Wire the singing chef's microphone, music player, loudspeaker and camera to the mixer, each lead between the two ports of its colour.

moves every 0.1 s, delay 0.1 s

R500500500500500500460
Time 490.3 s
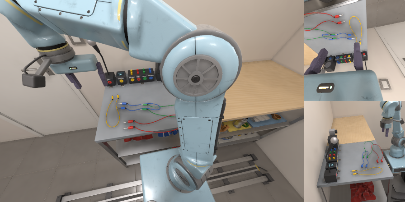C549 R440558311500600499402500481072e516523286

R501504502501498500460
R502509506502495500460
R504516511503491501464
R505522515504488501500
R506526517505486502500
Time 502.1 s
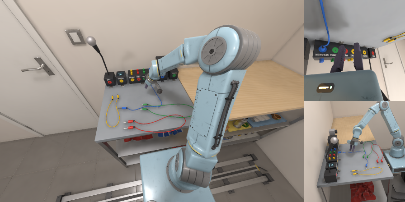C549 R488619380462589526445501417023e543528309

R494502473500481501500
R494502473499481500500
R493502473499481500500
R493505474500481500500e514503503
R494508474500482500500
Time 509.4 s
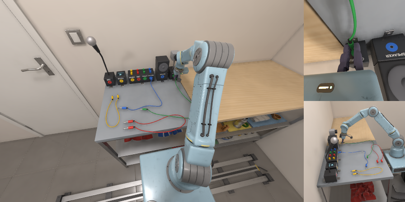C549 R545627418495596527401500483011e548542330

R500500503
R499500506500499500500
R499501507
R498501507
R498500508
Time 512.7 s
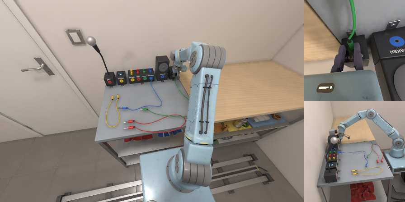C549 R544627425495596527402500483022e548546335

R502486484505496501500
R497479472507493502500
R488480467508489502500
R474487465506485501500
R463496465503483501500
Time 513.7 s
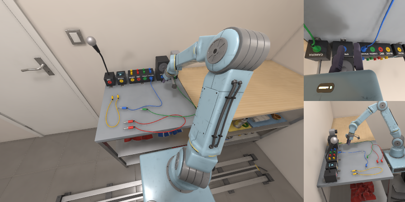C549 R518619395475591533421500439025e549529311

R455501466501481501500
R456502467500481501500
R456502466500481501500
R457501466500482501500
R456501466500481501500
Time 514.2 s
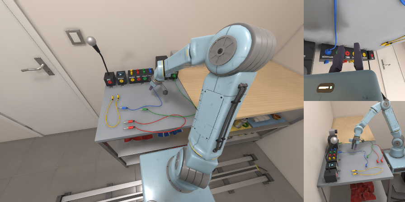C549 R494619376463590523447500415025e546527305

R456501466500481501500
R457502466500482501500
R457503466500482502500
R458504467500482502500
R463509470500483501500
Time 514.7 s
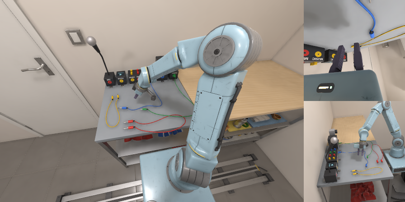C549 R470620357455589509480500402025e541526306

R468513475500485501500
R477515483500490501500
R485513488500494501500
R494508494500497500500
hold
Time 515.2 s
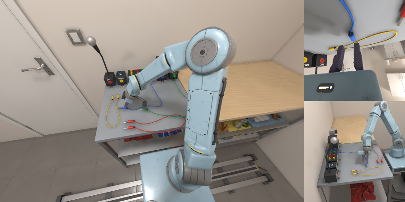C549 R457627346453588500501500400025e536530313

R500500501
hold
R499501500
R496506499500501500500
R493513498
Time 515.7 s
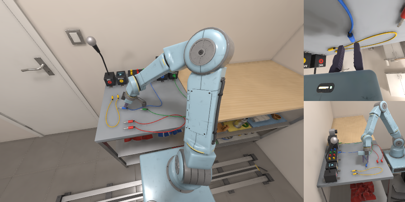C549 R456628346453588500501500400025e535530314

R494515499
R497514499
R499511500
R499507500
R500504500
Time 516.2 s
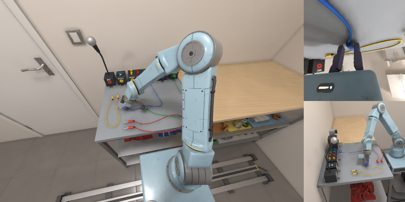C549 R454635345453589500500500400025e531533318

hold
hold
R500500500500500500475
hold
hold
hold
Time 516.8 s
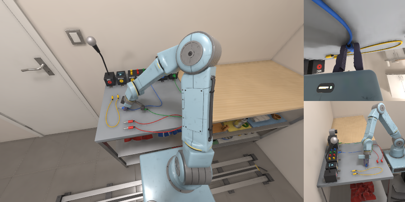C549 R454635345453589500500500400015e531534319

hold
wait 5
R499500500
hold
hold
hold
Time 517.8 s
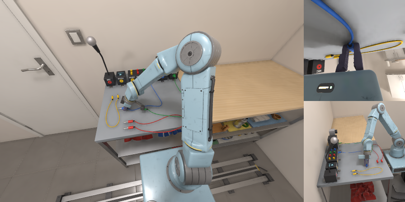C549 R454635345454589500500500400014e531534319

R502489501500503501500
R505477504500506501500
R511470509500509500500
R517470515500513500500
R525478521500516500500
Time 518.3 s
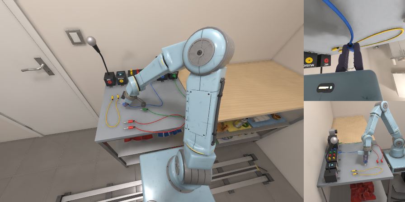C549 R457626348453588505489500401014e534530312

R531489526500517500500
R533497529500517500500
R534500529500518500500
R535501529500518499500
R534500529500518499500
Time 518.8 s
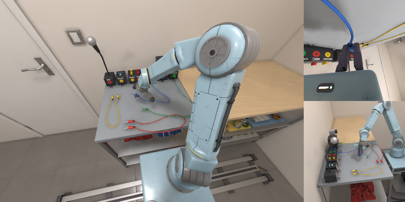C549 R475621363457588520457500410014e539526304

R534499528500518500500
R535500529500518500500
R535501528500518500500
R535500529500518500500
R535500528500518499500
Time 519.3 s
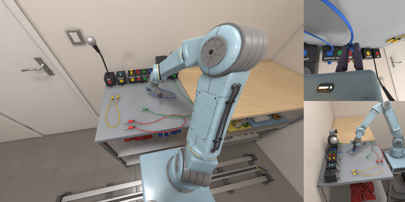C549 R494621379467588532429499429014e541526304

R535500528500518499500
R534500528501518500500
R535500529500518500500
R534502528500518500500
R531503529500518500500
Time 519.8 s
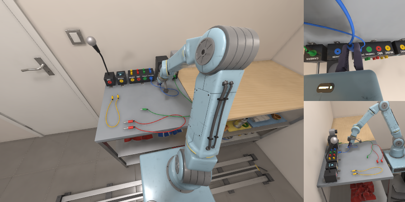C549 R513622395480589541410500457014e540528308

R523507528500516500500
R514512526500514499500
R506513520500510500500
R501512515501507500500
R500507508
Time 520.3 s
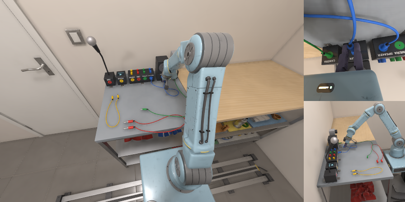C549 R521627408491589545402500481014e536533318

R499502502500501500500
R501499500
hold
hold
R500500503
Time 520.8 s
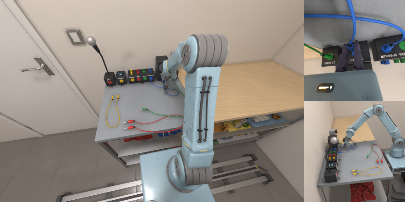C549 R521628409492589545401500483014e534534320

R499499507
R499499508
R499499507
R498500508
R498500510
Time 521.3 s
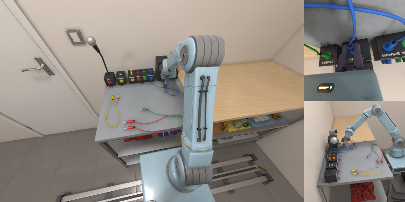C549 R521628413492589545401500483014e534535322

R498500512
R498500512
R498500512
R498500512
R498500514
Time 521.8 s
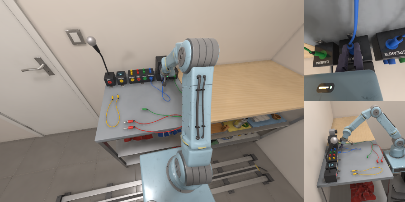C549 R520628418492589545401500483014e533538326

R498500515
R499500511
R499499510502500500500
hold
hold
R500499505
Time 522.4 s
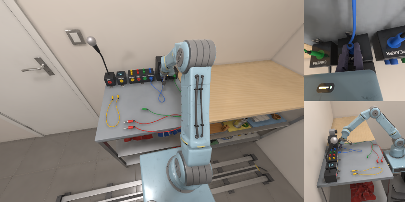C549 R519628420492590543401499483014e533540329

R501500500
R501499499
hold
R501499499
hold
R501499499500501500511
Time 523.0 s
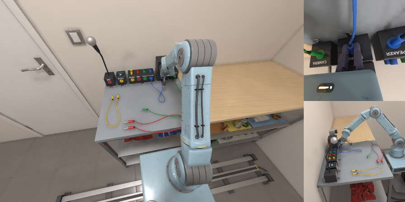C549 R520628420492589545402500483014e533539327

hold
hold
hold
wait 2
R501491494500498499497
R501483487500495499500
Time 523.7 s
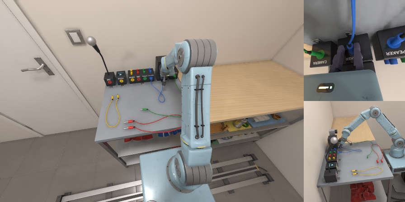C549 R519628420492589545401500483025e533539327

R499477478501492500500
R496478474500488500500
R491486470500485500500
R486496468500483500500
R484501467500482500500
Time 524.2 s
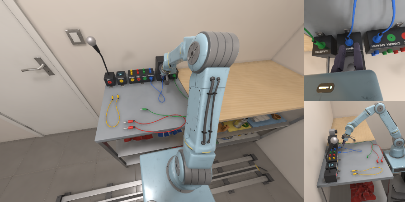C549 R518618408484589544406500466022e539531316

R485502467500482500500
R485502467500482500500
R484502466499482500500
R484502467499482500500
R485502467500481500500
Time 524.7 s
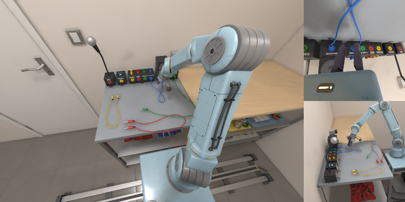C549 R509619390471589536423501437022e545527307

R485502467500482500500
R485502466500482500500
R485502466500482500500
R485502467499482501500
R485502467499482501500
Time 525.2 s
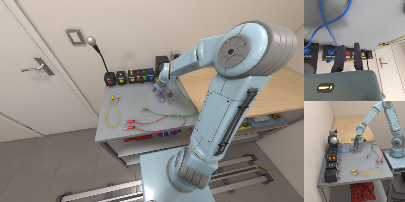C549 R501619371460588525449501414022e548524299

R486502467500482500500
R486504466500482500500
R486506467499482500500e506500497
R488510471499484500500
R489513475500486500500
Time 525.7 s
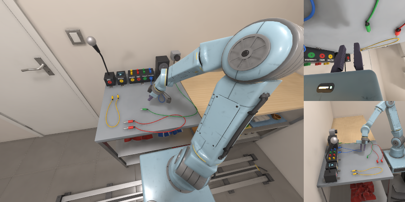C549 R493621353454588509480500402022e551523295

R491514481500490500500
R494513486500493500500
R498508494500496500500
R500502498
hold
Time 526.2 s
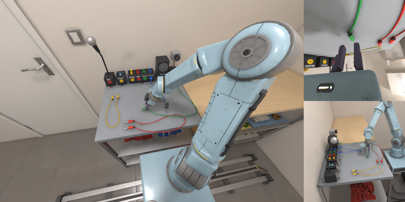C549 R489627344453588501498500400022e553525300

hold
R496507500500501500500
R493513500
R493516500
R496514499
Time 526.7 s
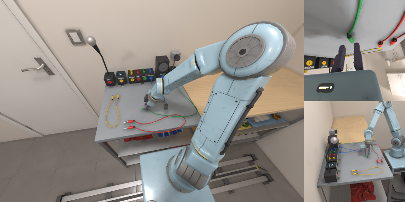C549 R488630344453588502497500400022e552526302

R498510499
R500507500
hold
R500501501
hold
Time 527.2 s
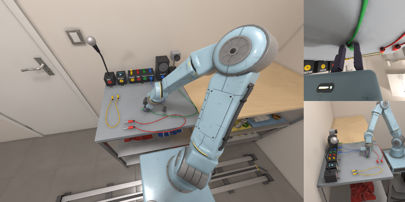C549 R487635343453588501497500400022e552528308

R500500500500501500478
hold
hold
hold
hold
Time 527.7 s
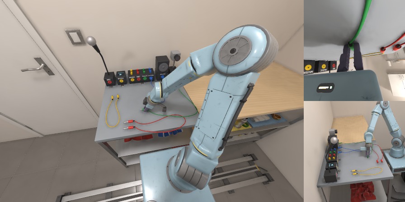C549 R487635343453588502496500400011e552528308

hold
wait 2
R499489502500502500500
R499478506500505500500
R499470511500508500500
R500469516500512500500
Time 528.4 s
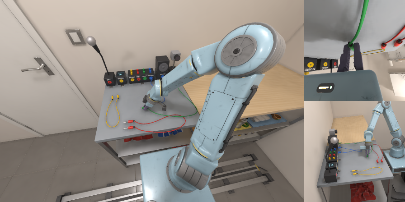C549 R487630345454588504493500400011e551526303

R500477522500515500500
R499488526500517500500
R498497529500518501500
R499499528500518500500
R500499528500518500500
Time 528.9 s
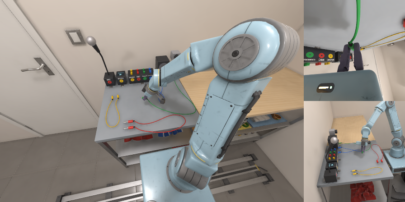C549 R486620357456588516465500406011e545523297

R499499529500517500500
R500500528500517500500
R500501529500518499500
R500500528501518499500
R499499528501518500500
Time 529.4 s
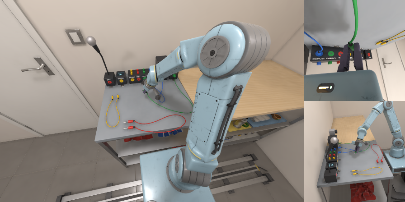C549 R486621373464589529436499423011e538525302

R500499528500518500500
R500500528500518500500
R500500527500518500500
R500500527500518500500
R500502528500518500500
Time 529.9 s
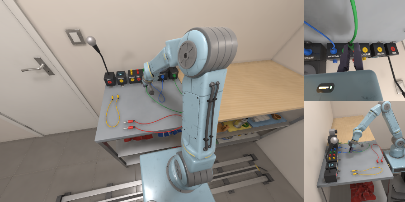C549 R486621388476589539414500448011e528528308

R500504528500517500500
R499508527500516500500
R498512525500514500500
R498513520500510500500
R499511515500507500500
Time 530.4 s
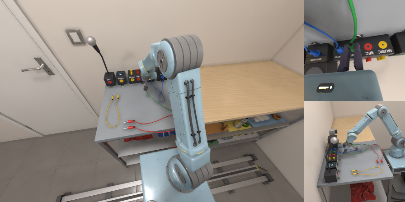C549 R485624403490589544403500477011e515534315

R499506507
R499503502500501500500
hold
hold
R500499504
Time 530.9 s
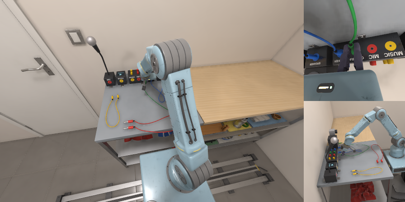C549 R485627407492589545401500483011e512537319

R499499507
R499500508
R499500507
R499500508
R498500509
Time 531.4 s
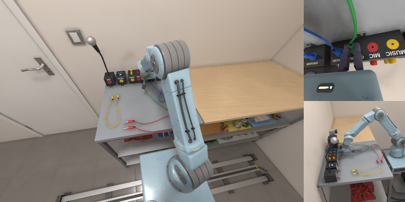C549 R484627410492589545401500483011e512539321

R499500509
R499500510
R498500511
R498500513
hold
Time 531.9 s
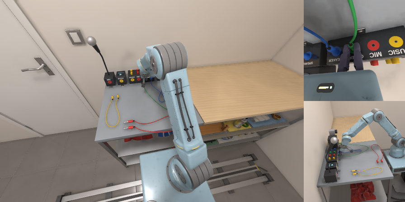C549 R484627414493590544401500483011e511541324

hold
R499499510
hold
R499499509
R500499505
R501499500
R501499499
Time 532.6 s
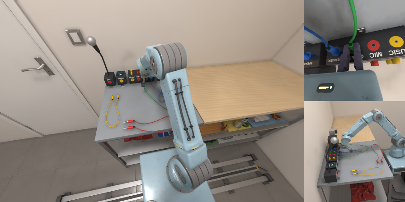C549 R484627414493590543401500483011e511541324

hold
R501499499
hold
R501499499500501500511
hold
hold
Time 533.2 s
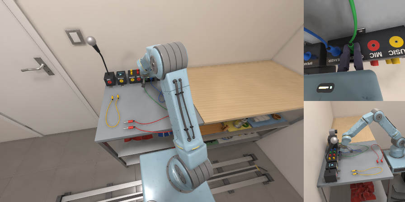C549 R484627413492589544401500483013e511541323

hold
hold
hold
R501492494
R500484488500499500500
R494478480500498500500
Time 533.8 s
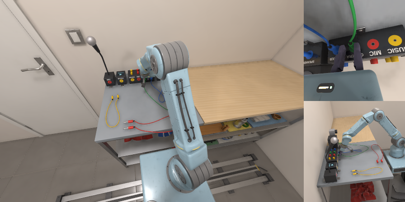C549 R484625412492589545401500484022e512540322

R486479474500498500500
R474486470500498500500
R463496469500497500500
R457503469
R458503469501498500500
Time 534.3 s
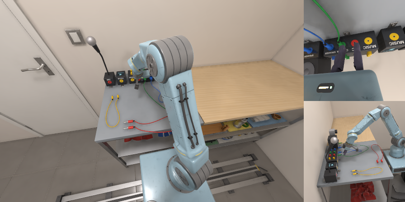C549 R471618397490589544402500479022e510533310

R457503469501497500500
R457504469500497500500
R458506469500497500500
R459508470500497500500
R464511474500498500500
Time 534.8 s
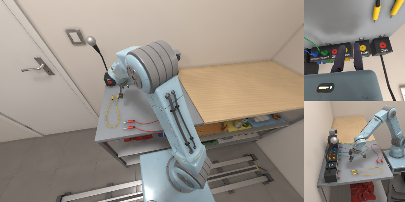C549 R448621380488589545403500474022e498534301

R470514479501498500500
R480514486
R487513491500499501500
R494507496
hold
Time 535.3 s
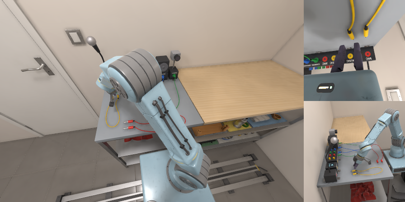C549 R436627371487588545404500472022e489537297

R500500500
hold
R500501500
R499507503
R499514506
R499517506
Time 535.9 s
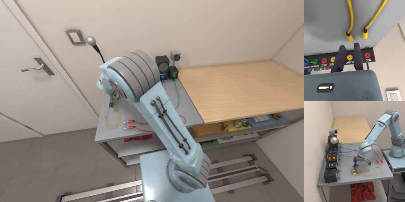C549 R436630372486588545404500472022e488538298

R499515503
R500511501
R500507500
R500504500
hold
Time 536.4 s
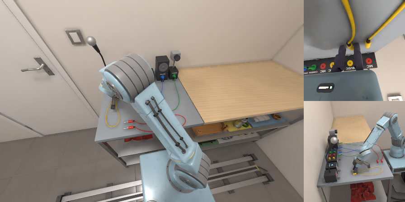C549 R435636373486588545404500472022e485541300

hold
R500501500500500500478
hold
hold
hold
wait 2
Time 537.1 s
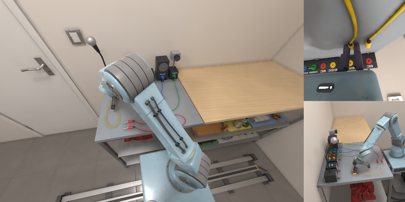C549 R436636373487588545404500472011e485541300

hold
hold
R501490501
R504478503500501500500
R511468509500502500500
R517467515499502500500
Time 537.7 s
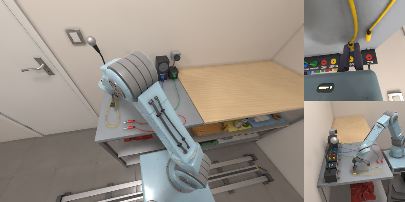C549 R437630374487588545404500473011e487539299

R527477523499503499500
R535487530500504500500
R538498534500504500500
R538502536500504500500
R528508534500504500500
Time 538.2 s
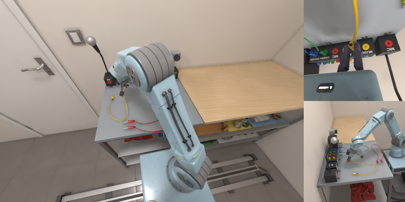C549 R453621389490589545402500479011e497536305

R518513531500503500500
R509515524
R503512516500501500500
R499506507
hold
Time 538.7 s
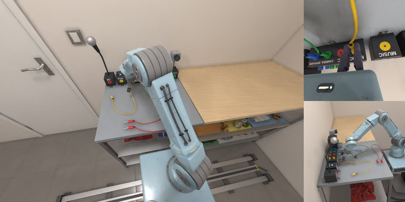C549 R460627402492589545401500483011e499541316

hold
hold
R499499504
R499499507
R499499508
R499500507
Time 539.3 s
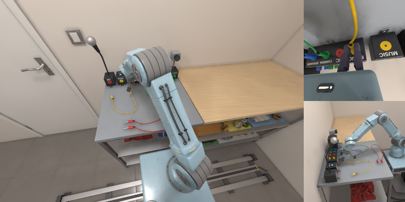C549 R460627404492589545401500483011e498542317

R498500508
R498500509
R499500509
R498500511
R498500512
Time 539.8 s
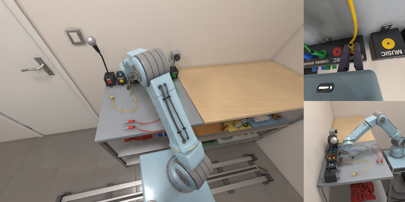C549 R459627408492589545401500483011e498545320

R498500514501499500500
hold
hold
R498499510
hold
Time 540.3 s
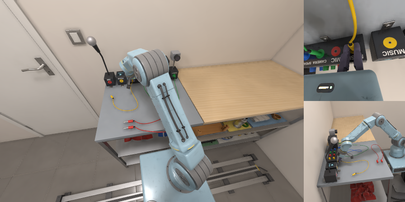C549 R459627410493590543401500483011e497546323

R499499509
R500499504
R500499499
R500499498
hold
